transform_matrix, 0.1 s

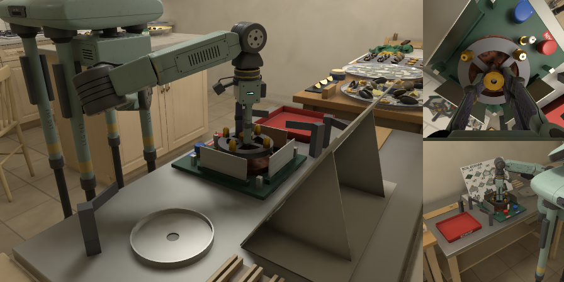R 644 44 104, 0 0 -100, -73 68 0, 35. Base. Camera 1114 -643 445, -60 70 -40, 76 64 -2
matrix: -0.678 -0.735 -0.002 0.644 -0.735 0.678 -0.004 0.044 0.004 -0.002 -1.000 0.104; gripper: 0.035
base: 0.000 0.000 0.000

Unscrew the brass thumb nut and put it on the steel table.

matrix: -0.678 -0.735 -0.002 0.644 -0.735 0.678 -0.004 0.045 0.004 -0.002 -1.000 0.104; gripper: 0.045
